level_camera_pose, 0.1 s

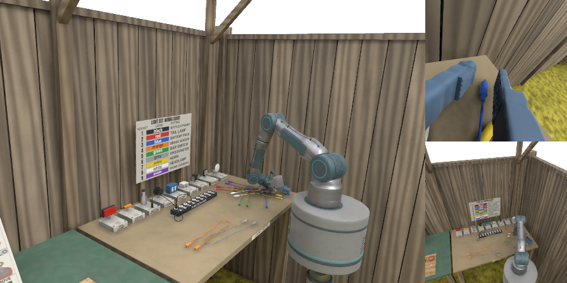R 504 740 1885, 92 36 12, 18 -13 -97, 30. Base. Camera 1619, 1 23 97, 100 -5 0
R626685721592536512518487403030 B500500500

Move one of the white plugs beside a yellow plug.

R624682721592536512518487403034
